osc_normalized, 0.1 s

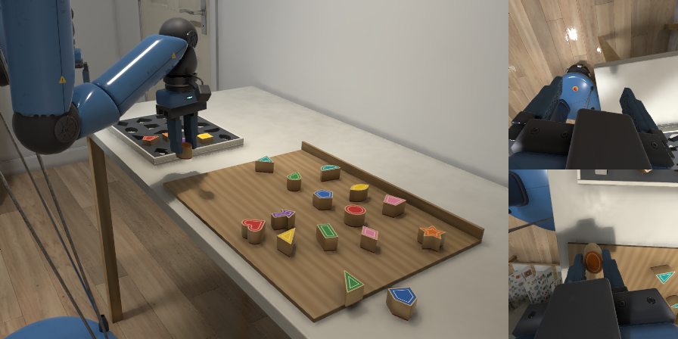R 337 -160 82, 0 -1 -100, 100 8 0, 29. L 355 447 68, 0 0 -100, 87 -50 0, 94. Base. Camera -227 -974 462, 63 66 -41, 73 -68 2

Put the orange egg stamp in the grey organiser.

[0.028, 0.177, 0.000, 0.003, 0.001, -0.030, 0.43, 0.000, 0.000, 0.000, 0.000, 0.000, 0.000, -1.00, 0.000, 0.000, 0.000]
